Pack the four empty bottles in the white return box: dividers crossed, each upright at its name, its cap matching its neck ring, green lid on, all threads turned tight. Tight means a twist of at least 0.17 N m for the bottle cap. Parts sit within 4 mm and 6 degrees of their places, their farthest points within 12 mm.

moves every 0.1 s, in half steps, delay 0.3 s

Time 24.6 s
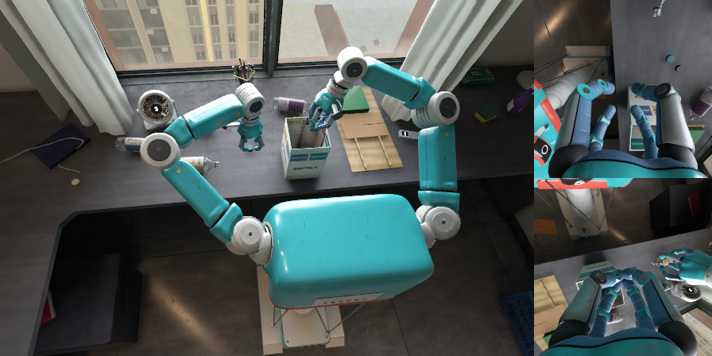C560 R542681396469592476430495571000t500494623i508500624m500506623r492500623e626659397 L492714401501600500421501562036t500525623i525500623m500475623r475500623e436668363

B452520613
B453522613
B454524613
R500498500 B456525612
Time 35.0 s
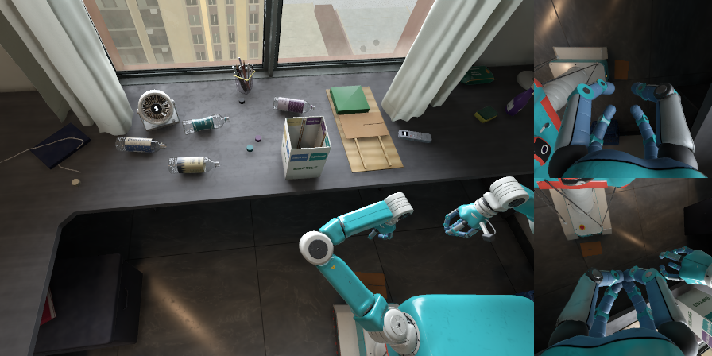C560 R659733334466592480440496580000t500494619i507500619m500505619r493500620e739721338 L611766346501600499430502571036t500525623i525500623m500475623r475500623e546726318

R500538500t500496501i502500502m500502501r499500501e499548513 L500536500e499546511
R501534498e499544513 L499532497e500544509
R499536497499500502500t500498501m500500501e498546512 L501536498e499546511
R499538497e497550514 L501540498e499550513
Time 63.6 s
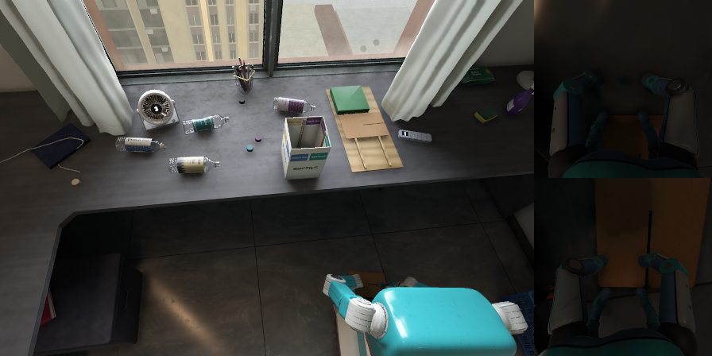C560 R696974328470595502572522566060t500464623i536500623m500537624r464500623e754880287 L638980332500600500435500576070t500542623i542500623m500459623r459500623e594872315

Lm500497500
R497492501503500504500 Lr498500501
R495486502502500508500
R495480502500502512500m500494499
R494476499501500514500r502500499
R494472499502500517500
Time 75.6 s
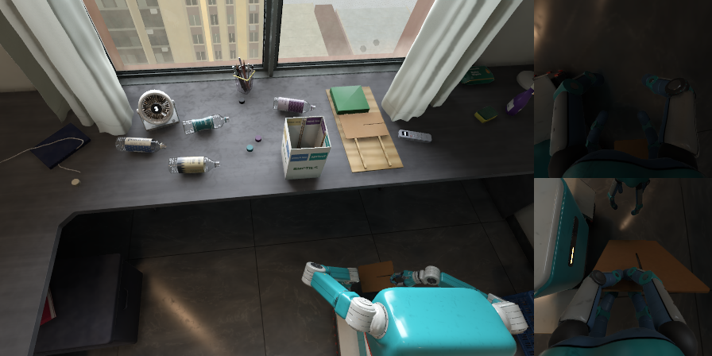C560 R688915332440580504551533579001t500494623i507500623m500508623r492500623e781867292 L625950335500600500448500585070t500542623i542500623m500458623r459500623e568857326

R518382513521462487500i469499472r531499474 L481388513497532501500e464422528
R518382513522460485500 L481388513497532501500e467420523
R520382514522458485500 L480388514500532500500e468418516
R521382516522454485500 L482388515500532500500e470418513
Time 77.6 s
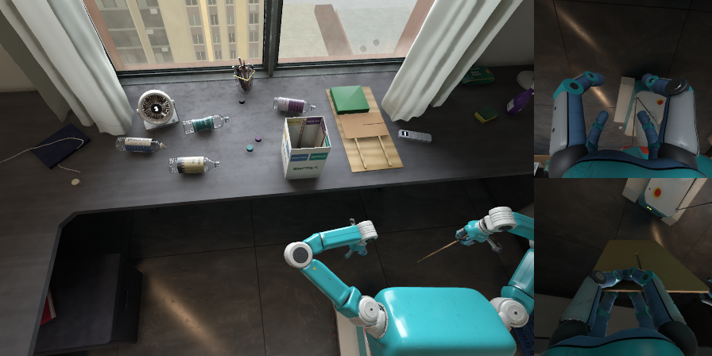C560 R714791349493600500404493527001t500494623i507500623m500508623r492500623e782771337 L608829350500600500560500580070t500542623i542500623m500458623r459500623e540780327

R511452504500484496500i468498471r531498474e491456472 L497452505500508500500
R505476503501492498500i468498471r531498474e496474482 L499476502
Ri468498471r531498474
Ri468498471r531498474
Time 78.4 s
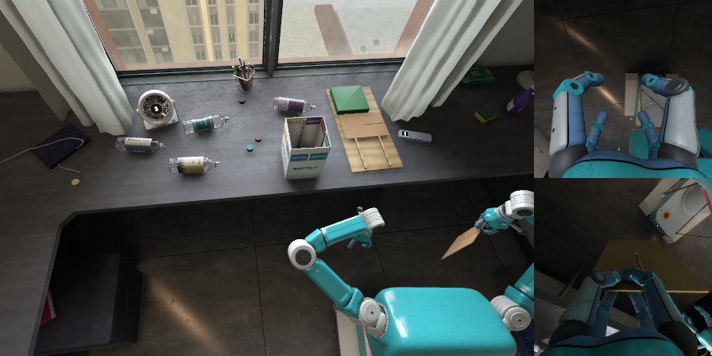C560 R719771353500600500400500501001t500494623i507500623m500508623r492500623e778752328 L607809353500600500571500571070t500542623i542500623m500458623r459500623e542772326

Ri468498471r531498474
Ri468498471r531498474 L499498497
Ri468498471m500470476r531498475
Ri468498471r531498475
Ri468498471r531498475
R499494497i468498471r531497475 L501496498
R499490497i468498471r531497475 L501490498
R499482497i468498471r531497475e498484495 L501482498502500501500e503496504
R500474496i468498471r531497475e499474493 L499474497e502490501
R500468496i468497471r531497475e499470490 L499468497e501480498
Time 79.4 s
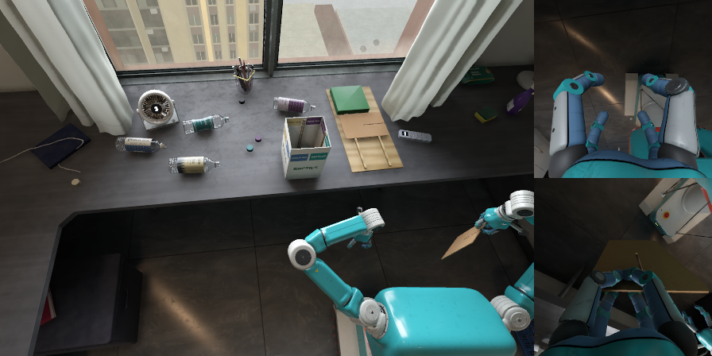C560 R719770353500600500400500501001t500494623i507500623m500508623r492500623e778752328 L607809353500600500571500571070t500542623i542500623m500458623r459500623e542772326

R501466498i468497470r531497474e498468492 L501464498e502474497
R501460498501500498500i468497470r531497474e496462491 L501458498e503468495
R500450496503500499500i468497470r531497474e494458490 L499452497e503464495
R499446497i468497470r531497474e492456489 L499448497e505466496
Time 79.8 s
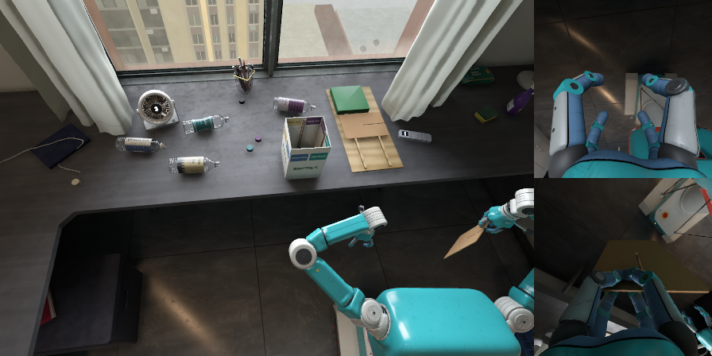C560 R719765352500600500400500501001t500494623i507500623m500508623r492500623e777747326 L607804352500600501571500571070t500542623i542500623m500458623r459500623e542769326

R501454498i468497470r531497474e494460490 L500454500e503466495
R499460497i468497470r531497474e498462492 L501458498e504466493
R501458498i468497470r531497474e498460492 L501458498e502464492
R499456497i468497470r531497474e498458492 L498456499503500499500e502460492
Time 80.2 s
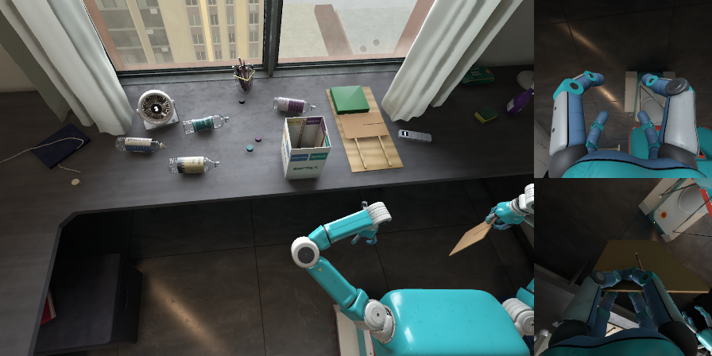C560 R719754352500600501400500501001t500494623i507500623m500508623r492500623e776738324 L607793352500600501571500571070t500542623i542500623m500458623r459500623e543762325

R499454497i468497470r531497474e496456491 L499454497e503458490
R501454498i468497470r531497475e496456491 L501454498e504458493
R501454498i468497470m500470477r531497475e496458491 L501454498e506458494
R501454498i468497470r531497475e496458491 L500454500e504460493
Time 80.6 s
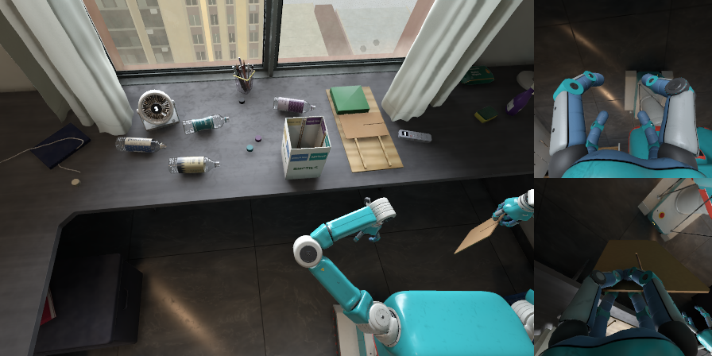C560 R719745351500600501400500501001t500494623i507500623m500508623r492500623e775729322 L607784352500600502571499571070t500542623i542500623m500458623r459500623e544753323

R499456497i468497470r531497475e495460493 L498458499e504460493
R499456497i468497470r531497475e495458493 L499456497e504460493
R500456500i468497470r531497475e495458493 L501456498e504460493
R500458500i468497470r531497475e497460494 L501458498e505460496
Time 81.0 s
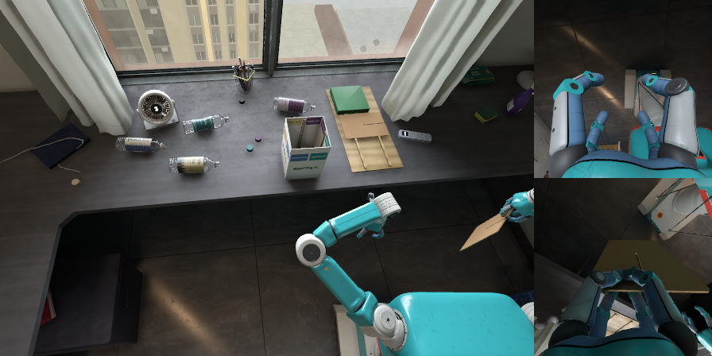C560 R719736352500600501400500501001t500494623i507500623m500508623r492500623e774719320 L607775352500600502571499571070t500542623i542500623m500458623r459500623e545744322

R501456498i468497470r531497475e497458494 L501456498e505460496
R501452498i468497470r531497475e496456491 L498452499e506456494
R499454497i468497470r531497475e495458493 L499454497e504458493
R498458499i468497470r531497475e496460495 L501458498e505462496
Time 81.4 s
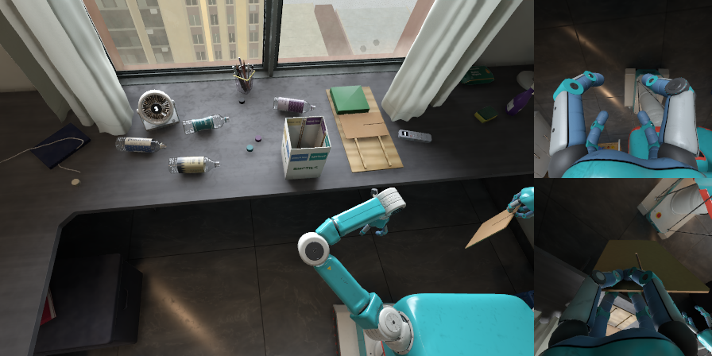C560 R719727352500600501400500501001t500494623i507500623m500508623r492500623e773710319 L607766352500600501571499571070t500542623i542500623m500458623r459500623e545735320

R500456500t500523482i468497469r531497474e497458494 L500456500e505460496
R501454498i468497469r531497474e497458494 L499456497e505458496
R501454498i468497469r531497474e497458494 L499454497e505458496
R499456497i468497469r531497474e497458494 L500456500500500500500e505460496
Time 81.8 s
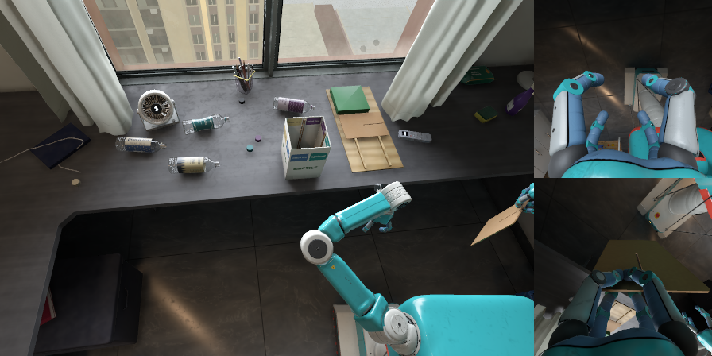C560 R719718352500600501400500501001t500494623i507500623m500508623r492500623e772701317 L607756352500600502571499571070t500542623i542500623m500458623r459500623e546726319

R499456497i468497469r531497474e497458494 L500458500e505460496
R501458498i468497469r531497474e497460496 L499458497e505460496
R501456498i468497469m500471477r531497474e497460496 L499456497e505460496
R501456498i468497469r531497474e496458495 L501456498e504460497
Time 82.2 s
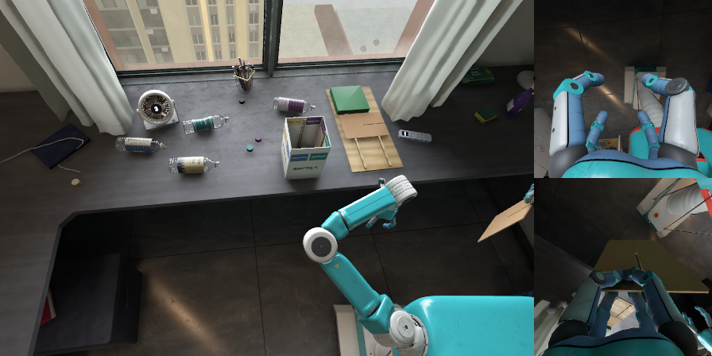C560 R719708352500600501400500501001t500494623i507500623m500508623r492500623e771691316 L607747352500600501571499571070t500542623i542500623m500458623r459500623e547717318

R500456500500500500500i468497469r531497474e496458495 L501456498e504460497
R500458500i468497469r531497474e495460497 L499458497e504460497
R499460497i468497469r531497474e497462496 L498458499499500502500e504462497
R499460497i468497469r531496474e497462496 L500460500e504464497
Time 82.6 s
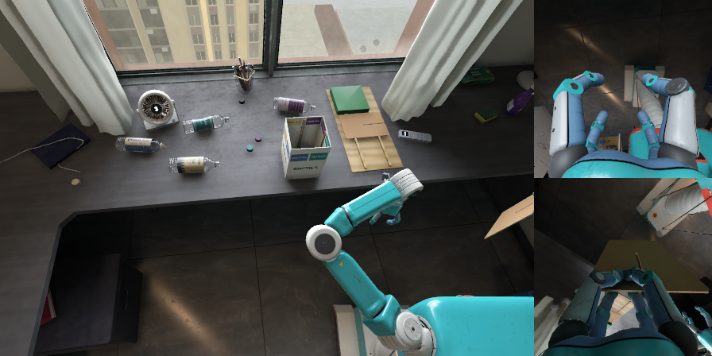C560 R719699352500600501400500501001t500494623i507500623m500508623r492500623e771682314 L607738352500600501571499571070t500542623i542500623m500458623r459500623e548709317

R501458498i468497469r531496474e496460495 L501458498500500500500e504464497
R501460498i468497469r531496475e497462496 L501460498e501468498
R499458497i468497469m500471478r531496475e497462498 L501460498e501466498
R500460500i467497469r531496475e497462498 L501462498e501464498
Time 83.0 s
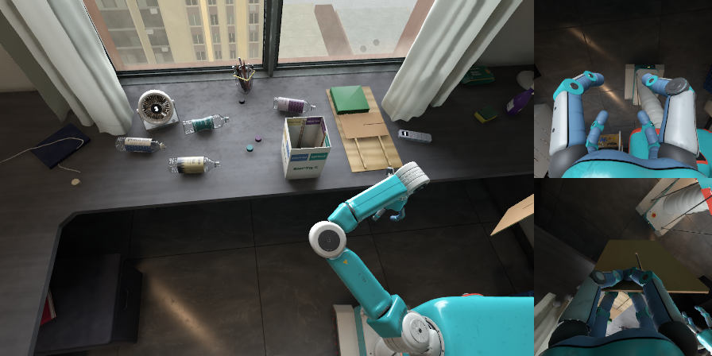C560 R719691352500600501400500501001t500494623i507500623m500508623r492500623e770674314 L607730353499600501571500571070t500542623i542500623m500458623r459500623e549700316

R500460500498500499500i467497469r531496475e497462498 L499460497e501464498
R499460497i467497469r531496475e498460499 L498460499e501464498
R499462497i467497469r531496475e501462498 L500462500e501464498
R501470498i467497469r531496475e504466497 L501468498e501468498
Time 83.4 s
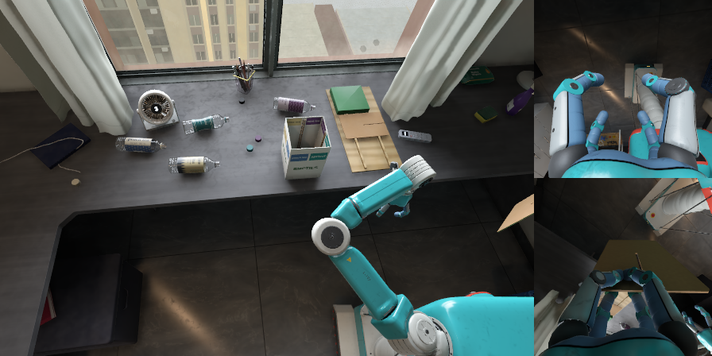C560 R719683353500600501400500501001t500494622i507500623m500508623r492500623e769666313 L607722353500600501571500571070t500542623i542500623m500458623r459500623e549693316

R500476500i467497469r531496475e504474497 L501476498498500499500e500478500
R500482500i467497469r531496475e501484498 L501482498
R500488500i467497469r531496475e501494498
R501492498i467497469r531496475 L499492497
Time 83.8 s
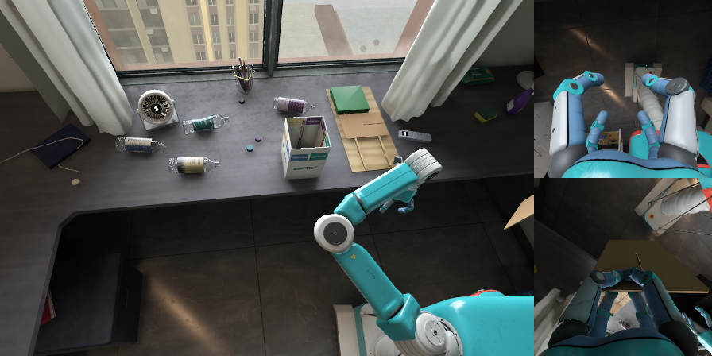C560 R719676352500600500400500501001t500494622i507500623m500508623r492500623e769657313 L607715353500600501571500571070t500542623i542500623m500458623r459500623e549685315

Ri467497469r531496475 L499494497
Ri467497469r531496475
Ri467497469r531496475
Ri467497469r531496475
Ri467497469r531496475 B500500501
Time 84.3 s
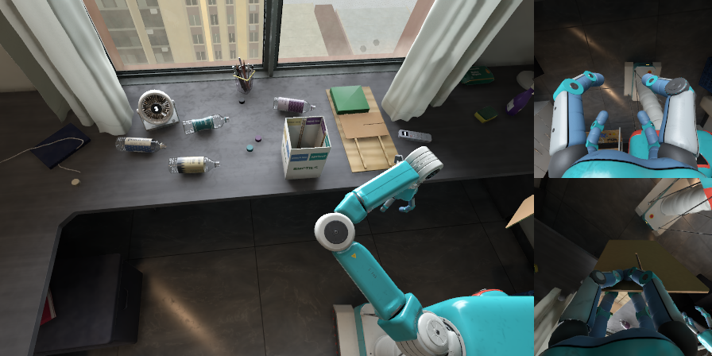C560 R719674353500600500400500501001t500494622i507500623m500508623r492500623e769655312 L607713353500600500571500571070t500542623i542500623m500458623r459500623e549683315

Ri467497469r531496475 B502500507
Ri467497469r531496475 B504500516
Ri467497469r531496475 B506500526
R497496496i467497469r531496475 B509501535
Ri467497469r531496475 B511503542
R498498503i467497469r531496475 L497498501 B513504547
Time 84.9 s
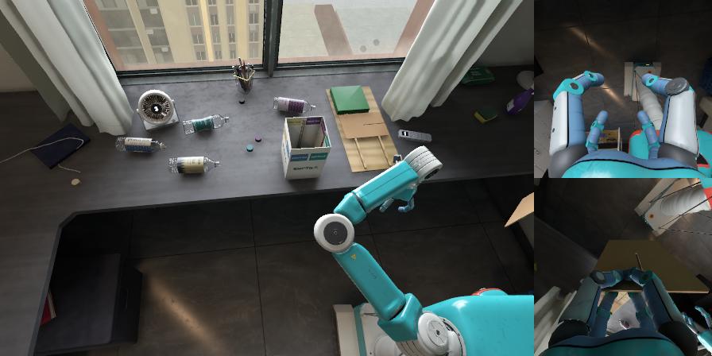C560 R718674355500600500400500499001t500494622i507500623m500508623r492500623e768655315 L605713353500600500570500572070t500542623i542500623m500458623r459500623e548683314

Ri467497469r531496475 B515506552
R498498499i467497469r531496475 L498498499 B517508555
Ri467496468r531496475 B519510555
Ri467496468m500472479r531496475 B520512553
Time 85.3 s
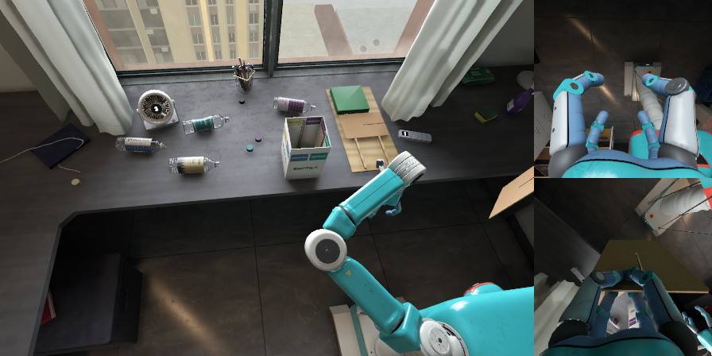C560 R703674365500600500401500486001t500494622i507500623m500508623r492500623e759655333 L592713347500600500559500581070t500542623i542500623m500458623r459500623e541683302

R499498502i467496468r531496475 B520514555
Ri467496468r531496475 B521517557
Ri467496468r531496475 B523519558
Ri467496468r531496475 B524522558
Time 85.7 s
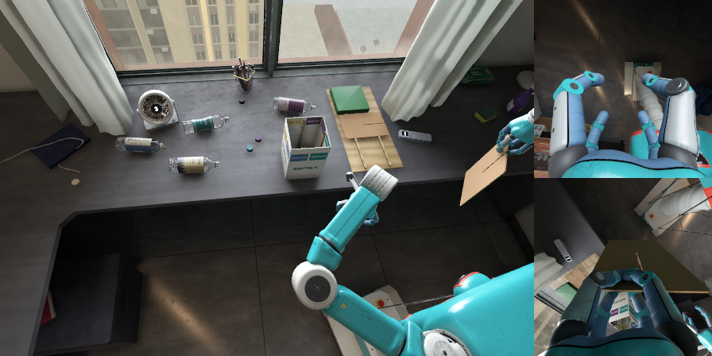C560 R677674378500600500407500464001t500494622i507500623m500508623r492500623e738655360 L572713337500600500540500592070t500542623i542500623m500458623r459500623e533683281

Ri467496468r531496475 L498498499 B524524558
Ri467496468r531496475 B524526556
Ri467496468r531496475 B524528552
Ri467496468r531496475 B524531549
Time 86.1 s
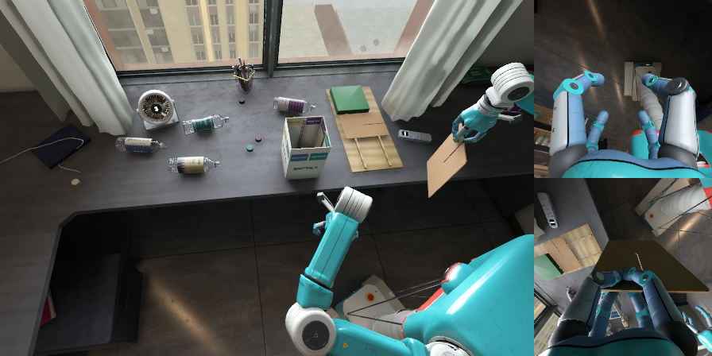C560 R646674387500600500418500443001t500494622i507500623m500508623r492500623e710655383 L555713321500600500517500599070t500542623i542500623m500458623r459500623e530683258

Ri467496468r531496475 B522532544
Ri467496468r531496475 B520534538
Ri467496468r531496475 B518536531
Ri467496468r531496475 B515538523
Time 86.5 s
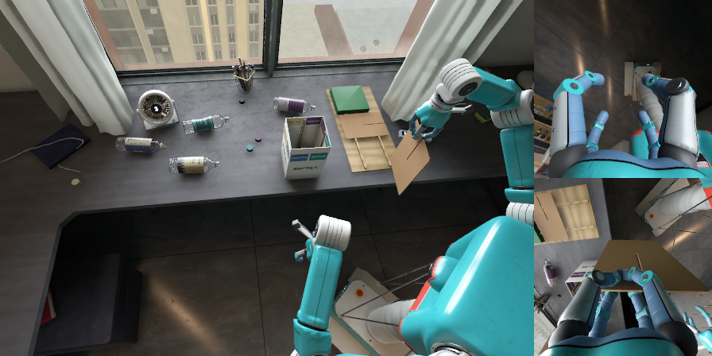C560 R616674388500600500433500426001t500494622i507500623m500508623r492500623e679655399 L541713304500600500495500600070t500542623i542500623m500458623r459500623e531683236

Ri467496468r531496475 L499498502 B512540516
R504496497i467496468r531496475 B510541508
Ri467496468r531496475 B507542499
R505496498i467496468r531496475 B504544489
